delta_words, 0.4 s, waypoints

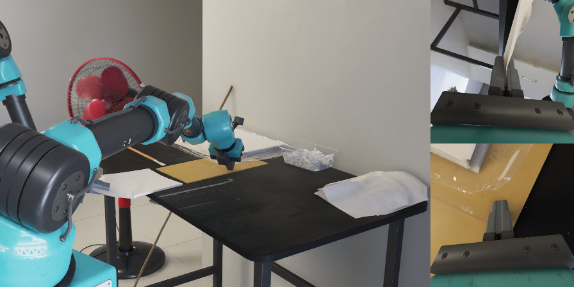R 53 507 1673, 21 77 60, 94 0 -33, 0. L -302 522 1470, 96 26 12, 26 -97 3, 2. Camera 532, 0 26 97, 100 -1 0

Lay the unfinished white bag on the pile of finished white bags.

R right 77 up 79 near 74 tipnear 5 cw 3 tipleft 3 L right 44 up 112 near 9 cw 3 tipright 4 open 3
